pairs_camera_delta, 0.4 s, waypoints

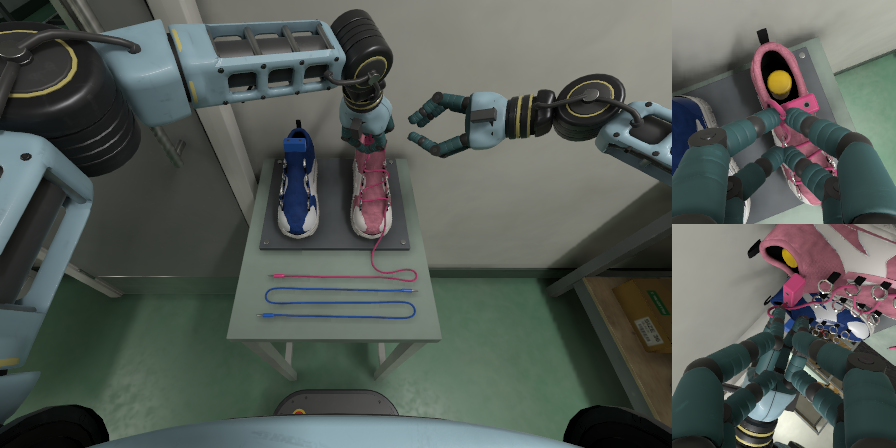R 149 -167 501, -81 -8 58, 0 99 13, 13, tips 19 -14 131, 19 14 131, -19 14 131, -19 -14 131. L 64 -168 566, 16 20 97, 93 31 -22, 1, tips 19 7 131, 19 -10 130, -19 -6 131, -19 5 132. Base. Head 0 55. Camera 1371, 0 -56 -83

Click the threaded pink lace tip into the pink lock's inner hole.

R: position x=+0 y=-1 z=+1 grip=-1 thumb thumb_x=+0 thumb_y=+0 thumb_z=+0 index index_x=+0 index_y=+0 index_z=+0 middle middle_x=+0 middle_y=+0 middle_z=+0 ring ring_x=+0 ring_y=+0 ring_z=+0 | L: position x=+0 y=+5 z=+8 rotation rx=-0.7 ry=-0.3 rz=+0.2 grip=-1 thumb thumb_x=+0 thumb_y=-11 thumb_z=-5 index index_x=+0 index_y=+18 index_z=-9 middle middle_x=+0 middle_y=+19 middle_z=-10 ring ring_x=+0 ring_y=-20 ring_z=-11 | base forward=+0 left=+0 turn_left=+0.0
